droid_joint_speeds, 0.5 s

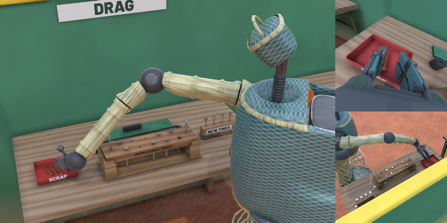R joints 100 -4 37 66 -118 -67 -54, 1010 -12 856, 68 -51 -53, -61 -80 -2, 36. Torso joints 670. Camera 27 1431 2116, 25 -82 -51, -96 -29 0

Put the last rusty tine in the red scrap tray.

[0.41, 0.46, 0.31, 0.57, 0.48, 0.02, -0.19, 0.68, -0.003]
